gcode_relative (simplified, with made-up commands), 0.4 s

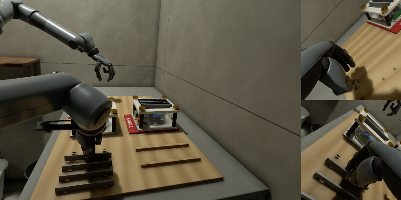R 455 -108 858, 1 7 -100, -3 100 7, 0, tips 16 40 123, 24 55 124, 6 54 125, -13 40 63. L 508 417 971, 0 0 -100, -99 17 0, 30, tips 17 -23 123, 26 -70 125, 6 -70 125, -13 -40 67. Base. Camera 500 -567 1171, 26 92 -31, 97 -25 7

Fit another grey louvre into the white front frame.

T1 G91 G1 X1.8 Y19.6 Z63.4 A0.4 B0.4 C0.0 S0.0
T1 M100 (index) 0.0 -0.9 -0.1
T1 M100 (middle) 0.0 -0.8 -1.1
T1 M100 (ring) 0.0 0.0 -1.3
T2 G91 G1 X0.0 Y0.0 Z0.0 A0.0 B0.0 C0.0 S29.9
